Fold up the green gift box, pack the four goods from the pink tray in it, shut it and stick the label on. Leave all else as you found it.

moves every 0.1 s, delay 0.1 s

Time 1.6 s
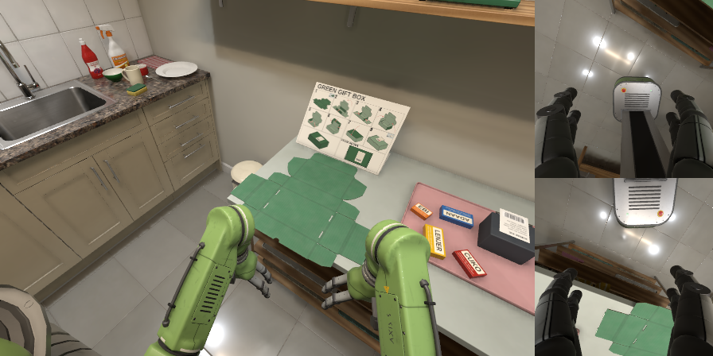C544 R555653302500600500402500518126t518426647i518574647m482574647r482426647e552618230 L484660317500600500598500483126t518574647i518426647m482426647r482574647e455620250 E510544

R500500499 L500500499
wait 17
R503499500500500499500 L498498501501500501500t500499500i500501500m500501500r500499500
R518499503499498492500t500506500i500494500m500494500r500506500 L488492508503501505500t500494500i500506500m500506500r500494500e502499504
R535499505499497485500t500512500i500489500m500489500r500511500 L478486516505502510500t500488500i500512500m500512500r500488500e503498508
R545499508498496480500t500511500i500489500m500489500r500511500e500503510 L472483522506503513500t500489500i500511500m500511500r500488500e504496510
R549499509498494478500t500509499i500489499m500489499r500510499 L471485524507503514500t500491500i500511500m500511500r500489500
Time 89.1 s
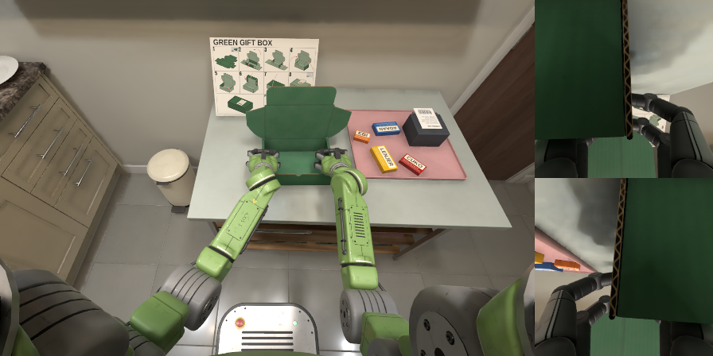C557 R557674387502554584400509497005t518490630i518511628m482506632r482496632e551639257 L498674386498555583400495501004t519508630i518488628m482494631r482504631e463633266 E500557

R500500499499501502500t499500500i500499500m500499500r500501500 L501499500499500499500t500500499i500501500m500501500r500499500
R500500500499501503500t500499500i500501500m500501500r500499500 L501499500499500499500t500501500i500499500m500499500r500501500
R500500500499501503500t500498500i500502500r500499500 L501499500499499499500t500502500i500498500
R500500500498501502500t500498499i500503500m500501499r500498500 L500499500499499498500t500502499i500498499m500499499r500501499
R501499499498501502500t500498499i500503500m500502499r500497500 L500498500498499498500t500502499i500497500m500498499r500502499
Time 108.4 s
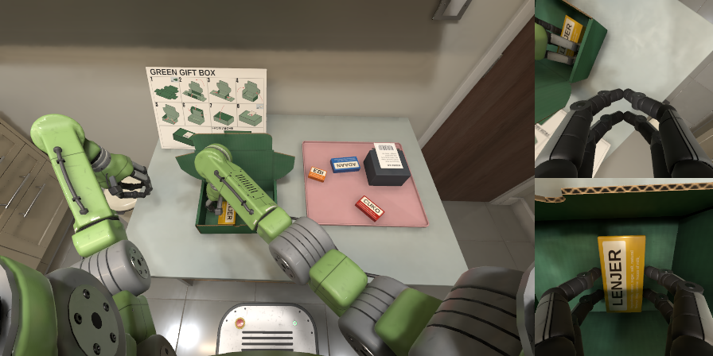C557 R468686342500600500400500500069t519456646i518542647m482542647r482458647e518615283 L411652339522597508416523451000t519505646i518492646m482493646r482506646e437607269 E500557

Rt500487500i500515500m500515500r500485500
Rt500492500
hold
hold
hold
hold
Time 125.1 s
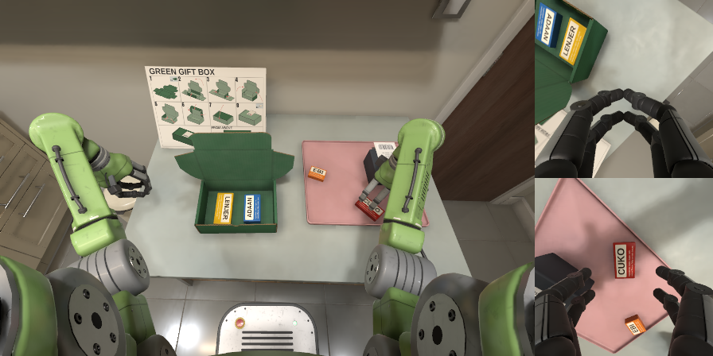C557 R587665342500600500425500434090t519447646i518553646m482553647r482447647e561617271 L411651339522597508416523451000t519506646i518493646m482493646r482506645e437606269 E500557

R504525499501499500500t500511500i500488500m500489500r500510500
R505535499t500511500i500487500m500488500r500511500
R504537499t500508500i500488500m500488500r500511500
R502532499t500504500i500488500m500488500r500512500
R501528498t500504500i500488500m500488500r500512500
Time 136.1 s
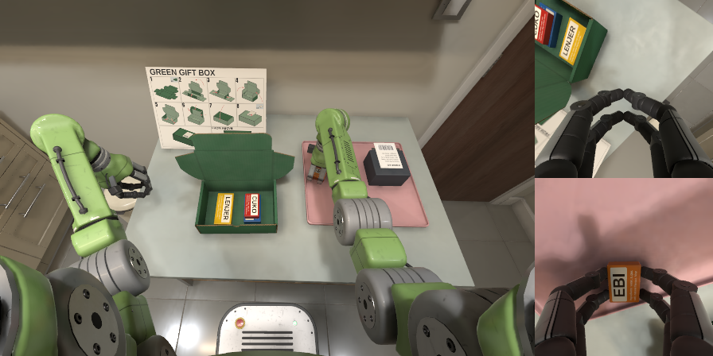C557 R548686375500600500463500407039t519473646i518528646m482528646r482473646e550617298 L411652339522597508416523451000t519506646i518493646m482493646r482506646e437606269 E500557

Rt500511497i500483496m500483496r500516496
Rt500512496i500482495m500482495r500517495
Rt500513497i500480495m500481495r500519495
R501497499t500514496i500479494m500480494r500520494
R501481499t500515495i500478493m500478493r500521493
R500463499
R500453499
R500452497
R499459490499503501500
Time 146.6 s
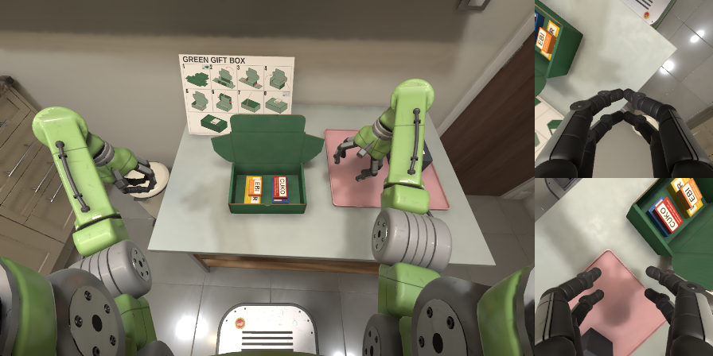C557 R565649357476597500429483568060t518462646i518538646m482538646r482462646e561600283 L417645342521597511421524443000t519506646i518493646m482493646r482506646e439604268 E500557

R501499504498504503500t500505500i500495500m500495500r500505500 L540460517502481499500
R501499504498504503500t500504500i500495500m500495500r500505500 L539460517502482499500
R500498504499505503500t500504500i500495500m500495500r500505500 L539463518502482499500
R499498503499505503500t500504500i500495500m500495500r500504500 L541467519503482499500
R500498503499504503500t500504500i500495500m500495500r500504500 L543471521503482499500
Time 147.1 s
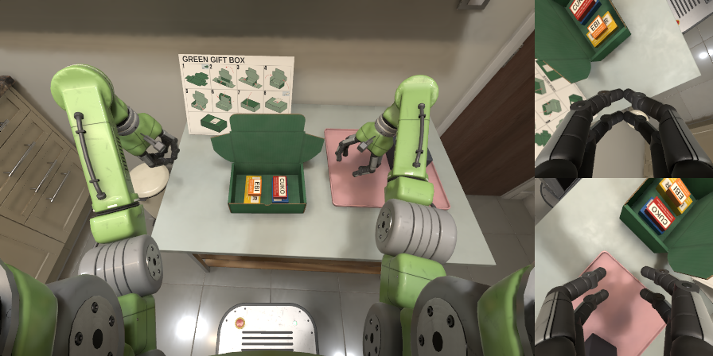C557 R565648359470596499436481574045t518469646i518530647m482531647r482470646e563598286 L439624352515596522447527420000t519506646i518492646m482493646r482506646e446601273 E500557

R500499503499504503500t500504500i500495500m500495500r500504500 L545476523502482499500
R500499503499504503500t500504500i500495500m500495500r500504500 L546480525502482499500
R500499503499504504500t500504500i500495500m500495500r500504500 L547482526503483499500
R500498503499504504500t500504500i500495500m500495500r500504500 L547482526503483499500
R500498503498505503500t500504500i500495500m500495500r500504500 L547483525503483499500
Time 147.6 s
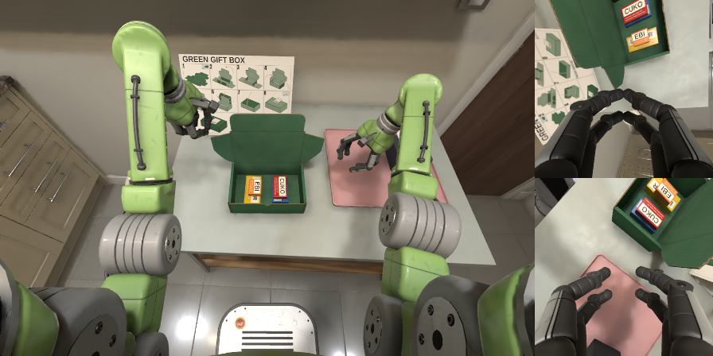C557 R565648361464593499443479579031t518476646i518523646m482523647r482475646e564596288 L463612365507595529475530408000t519506646i518492646m482493646r482506646e455594283 E500557

R500498503498505503500t500504500i500495500m500495500r500504500 L548484524504484499500
R500498503499504503500t500504500i500495500m500495500r500504500 L548487522503486499500
R499499503499504503500t500504500i500495500m500495500r500504500 L550494515502490499500
R499498503499504503500t500504500i500495500m500495500r500504500 L550502507502494500500
R499498503499504503500t500504500i500495500m500495500r500504500 L539510501502498500500
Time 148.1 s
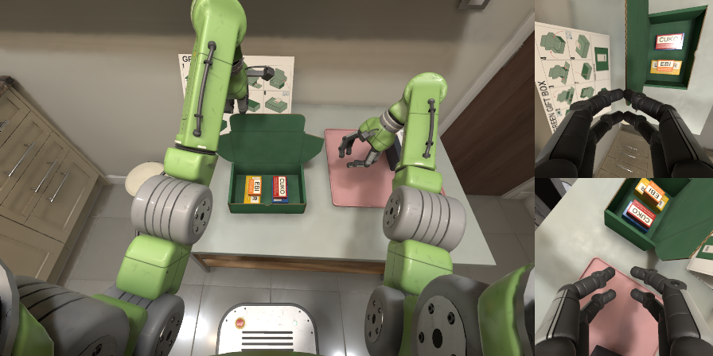C557 R564647363459591499450479584018t519482646i518516647m482516647r482481646e566595290 L488607376500594533498533406000t519506646i518492646m482493646r482506646e469587292 E500557

R499498502499504503500t500504500i500495500m500495500r500504500 L523515499
R499498503499504503500t500504500i500495500m500495500r500504500 L509518498
R498498503499504502500t500504500i500495500m500495500r500504500 L501517499
R498498503498504502500t500504500i500495500m500495500r500504500 L498511499
R499499503498505503500t500504500i500495500m500495500r500504500 L498504498
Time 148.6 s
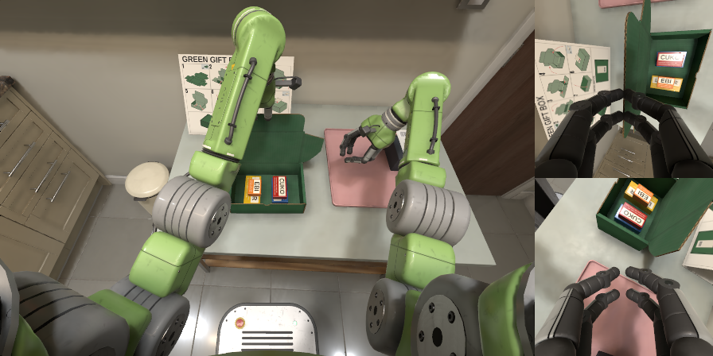C557 R564647366455589500458478588004t519488646i518509647m482509647r482487646e567593293 L497615377500594534499534406000t519506646i518492646m482493646r482506646e471591291 E500557

R500499503499505503500t500504500i500496500m500496500r500504500 L499502493
R500498503499504503500t500504501r500504501 L499503488t500495498i500507497m500508497r500492497
R499498502499504503500t500504501r500504501 L499504485
R499498503499504503500t500504500r500505500 L499506485t500495498i500507497m500508497r500492497
R499499504499504503500t500504498i500494498m500495498r500505498 L499508487i500508497
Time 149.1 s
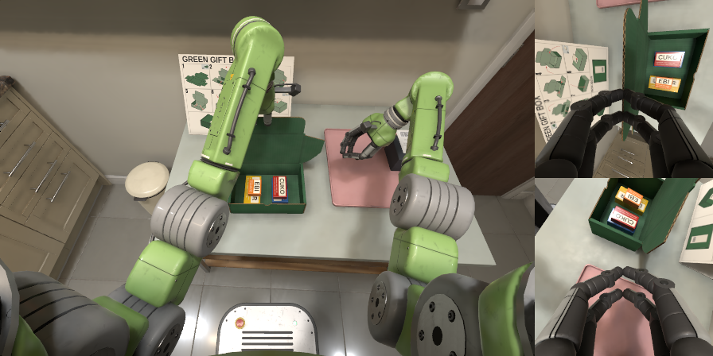C557 R564647368450586501466479592000t519493648i518506648m482505647r482491648e569592295 L497615372500594535499535406000t519504646i518494646m482494646r482504645e470594287 E500557

R499499504499504503500t500504498r500505498 L499511489m500509497
R499499504499505503500t500504498i500493497r500505497 L499513488t500495498r500492497
R499499504498505503500t500505498i500493497m500494497r500506497 L499517486
R499499504498504503500 L499524485m500510497r500492497
R499499505499504503500i500493497 L499532486
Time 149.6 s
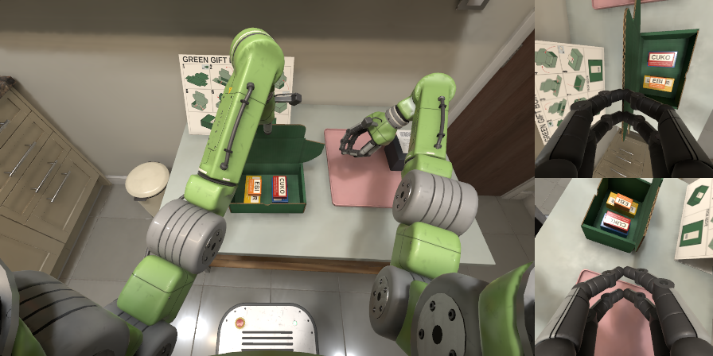C557 R564646371445584503474480595000t519494647i518506647m482505647r482493647e571591298 L497616367501593537499537407000t519503646i518494645m482494645r482504645e469597282 E500557

R499500506499504503500 L499540490t500494498r500491497
R500500506498504503500 L498538495r500491497
R500498505499505502500t500504498r500505498 L499531498
R499498502499505502500i500494497 L499528498i500508497
R499497501499504503500 L499525500i500509496m500510496r500490495
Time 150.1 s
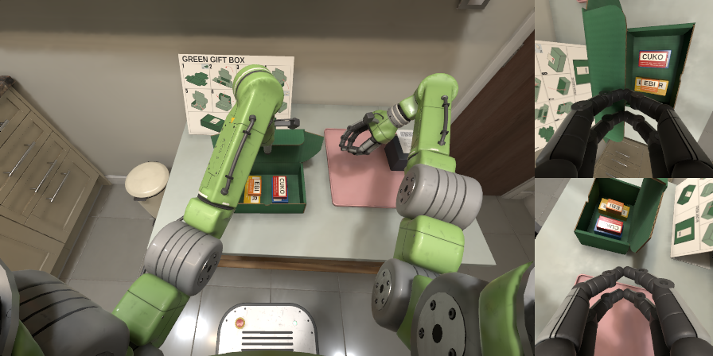C558 R564646373441581505483481597000t519494647i518506647m482505647r482493647e572591297 L497632362500594535499535406000t519504647i518494646m482495646r482505647e467605275 E500557

R499497502499504503500 L498523502t500492496i500511495m500512495r500488494
R499498503499504503500m500495498 L498515503t500491496i500512495m500513495r500486494
R498500504498504503500t500503498 L498505502t500490495i500514494m500515493r500484492
R499499504498504503500e502498504 L499491497i500515493e503512508
R499498503499504503500i500495497 L499478493t500489495m500515493r500483492
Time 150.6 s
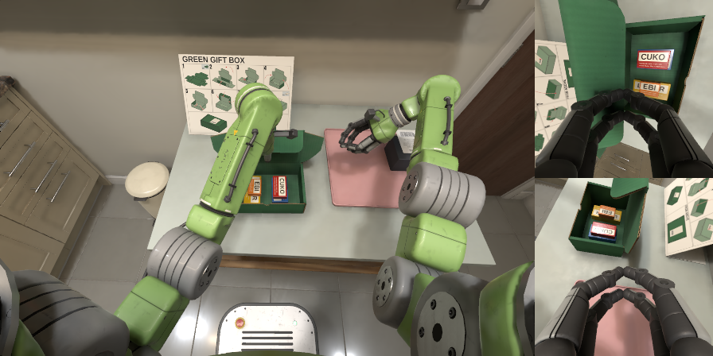C557 R564645375437578507491483598000t519493647i518506647m482505647r482493647e573590299 L497639363500594534499534406000t519504647i518494646m482495647r482506647e467609277 E500557

R499498502499505503500r500504497 L499471493t500488494i500516492m500517492r500482491
R499498502499505503500m500496497 L499469495t500491495i500513494m500513493r500486492
R499499503499504503500i500495498r500504498 L499469497t500498498i500504498m500504498r500495497
R499499503499504503500m500496498 L499470499
Rt500503498 L499481500t500494497i500509496m500510496r500490495
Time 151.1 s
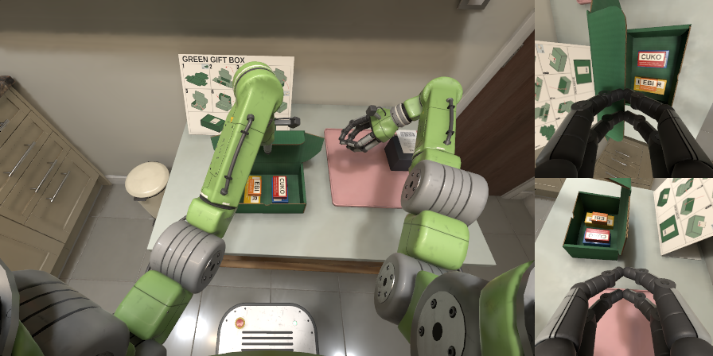C557 R564645377434574511499485599000t519494646i518506647m482505646r482492646e575590300 L497624361500594535499535406000t519505647i518493646m482494647r482506647e468603279 E500557

R499499500i500495498 Lt500492497i500510496m500512495r500488495
Lt500491496i500512495m500513494r500486494
Rm500496498 Lt500490495i500513494m500514493r500485493
Lt500489495i500515493m500516492r500483492
Rt500502499 Lt499488495i500516493m500517492r500482492
R498499498i500496498 L498499499t500495498i500506498m500507497r500492497
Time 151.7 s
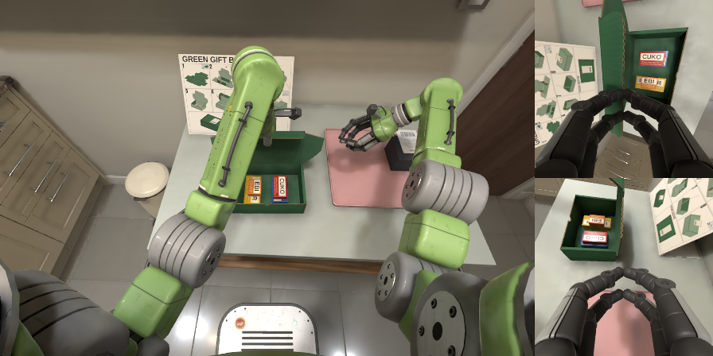C557 R564645377433573511501486599000t519493646i518506647m482505646r482492646e575590300 L497621361500594535499535406000t519504646i518494646m482495646r482506647e468601279 E500557

R497498498 L497499499t500497498i500504498m500505497r500494497
Lt500498498i500504498m500504497r500495497
Rr500504498 L498500498
R499499498 L499500498m500505498
hold
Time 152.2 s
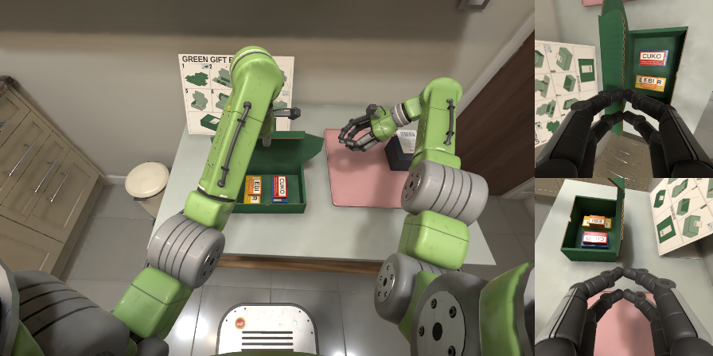C557 R563644377433573511501486599000t519493646i518506646m482505646r482492646e574590299 L497621361500594535499535406000t519506646i518493646m482493646r482506647e468601279 E500557

R499500498 L490500500499500498500
R497501499e499506501 L469501504498501495500r500495498e495499501
R494501500m500497498 L452502507498502492500m500505498
R493501500 L444502508498502491500
R493501499 L444501508498502491500i500503499
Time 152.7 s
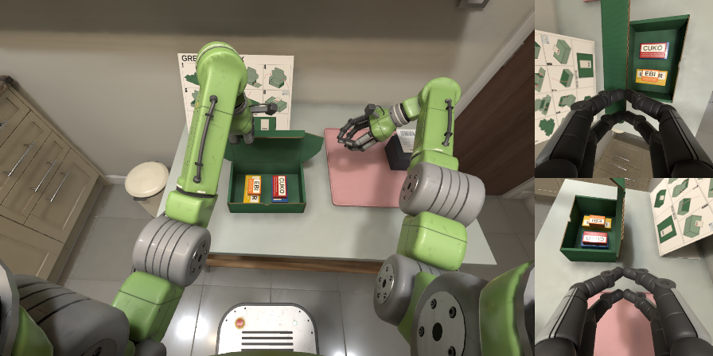C557 R562644377433573511501486599000t519493646i518506646m482505646r482492646e573591299 L484621363508594532500532405000t519506646i518493646m482493646r482506647e462601279 E500557

R495502499r500503499 L445502508497502491500r500496498
R496502499 L450504508497502491500
R496501500 L457506509498502491500
R495502499 L464511510497503489500m500504498
R494502499 L470517511496504486500
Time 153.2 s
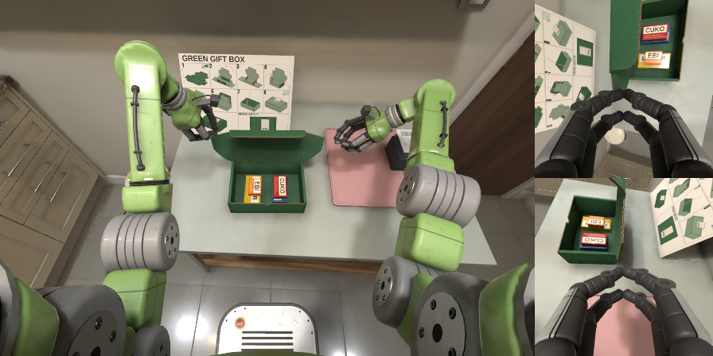C557 R560646378433574511501486599000t519493646i518506646m482505645r482492646e573592299 L459623368526593527501527404000t519506646i518493646m482494646r482506647e450600282 E500557

R494502499 L475523513496504484500
R494501500 L480528514496504483500t500497498
R495501500 L484529515496504483500
R496502499 L485529514495504483500
R496502499 L490529512496503485500
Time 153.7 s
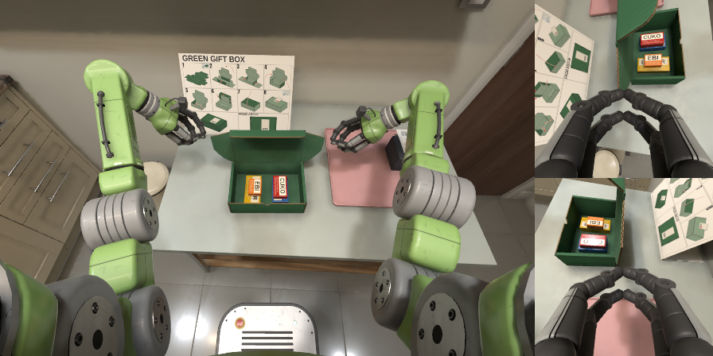C557 R557647378433574511501486599000t519493646i518506646m482505645r482492646e572593298 L448638376556581514499517401000t519506646i518493646m482493646r482506646e436599294 E500557

R495502499 L498531510497502488500r500496498
R494501499 L506527506499502492500
R490500498 L512514502500501496500t500497499
R489499497 L514504498
R491499494 L511499494
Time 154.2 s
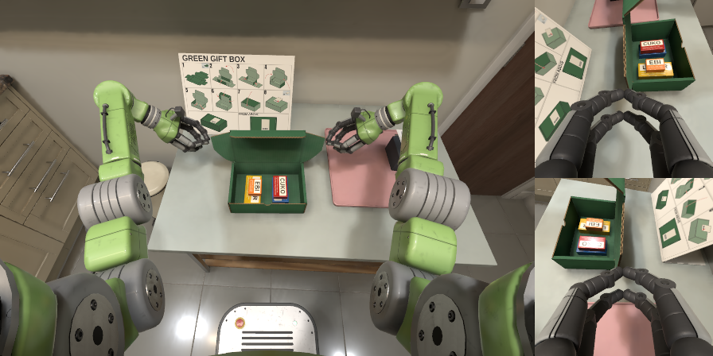C558 R553648378433574511501486599000t519493646i518506646m482505645r482492646e570594297 L451648379567573509499514401000t519506646i518493646m482494646r482506646e433601299 E500557

R494498492 L508499491
R494499489 L506499489
R493499487t500502499i500496499m500495499 L506499487t500496498i500506497m500508496r500492496
R492499486t500504498i500493497m500491497r500508497 L508499485t500496498i500507497r500491496
R489499484t500505498i500492497m500490497 L511499484t500495499m500508497
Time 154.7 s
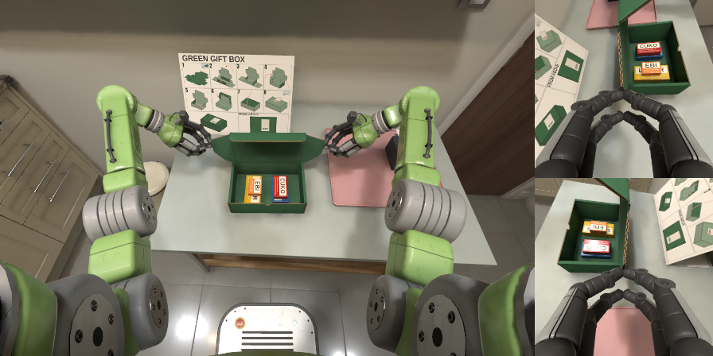C558 R551648373434574512502486599000t518493646i518505646m482505646r482492646e567596292 L453648374567574510499514401000t518504645i518494645m482494646r482506646e436604293 E500557

R486500483t500506498 L514500483m500509497
R484500482i500491497m500490496r500509496 L516500482t500494498i500508497m500510496r500489496
R484501482r500509497 L517501481t500495498i500507497m500509496r500490496
R482501483t501506498i500491497m500490496r500510496 L518501483r500490496
R481501485 L520501485
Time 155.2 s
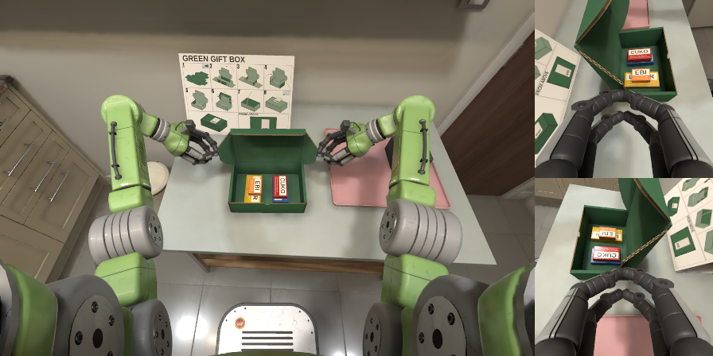C557 R543647365433574512502485599000t518494646i518503646m482504646r482492646e563598283 L460647365567574510499515401000t518504646i518494646m482494646r482506646e440607285 E500557

R479500489i500492496m500492496 L522500489i500508497m500510496
R477500493t500508497i500490495m500490495r500512495 L523499493t501492497i500510496m500512496r500488495
R481499496t500510496i500488494m500489494r500513494 L519499497i500511495m500513495r500486494
R490499498t500511496i500486494m500487494r500514494 Lt500490496i500513495m500514494r500485494
R503499500t500511495i500485492m500486493r500516493 L497500499t500489495i500514494m500515493r500484493
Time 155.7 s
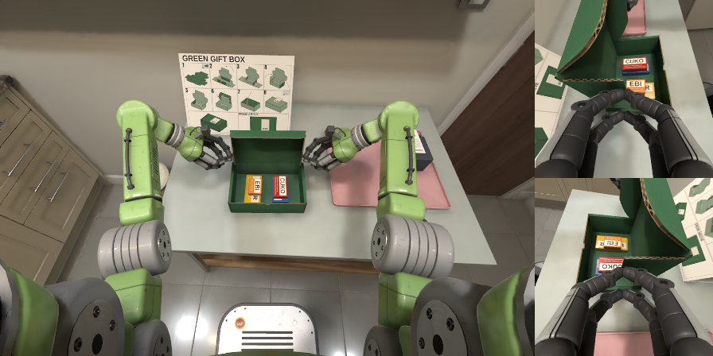C557 R534648361433574512501486599000t518494647i518505647m482503646r482492646e559599279 L469647362567574510499514401000t518505647i518494646m482495647r482506647e444609281 E500557

R518500501t500512494i500483491m500485492r500517492 L482500500i500515493m500516492r500483492
R529500503t500513494i500482491m500483491r500518492 L471500503t500490495i500514494m500515493r500484493
R533500507t500511495i500485493m500486493r500515493 L467500508t500489495i500515493m500516492r500484492
R527499508t500503498i500495498m500496498r500505498 L473499508t500494497i500508497m500509496r500490496
R515499504m500497498r500504498 L486499504t500489495i500515493m500516492r500483492
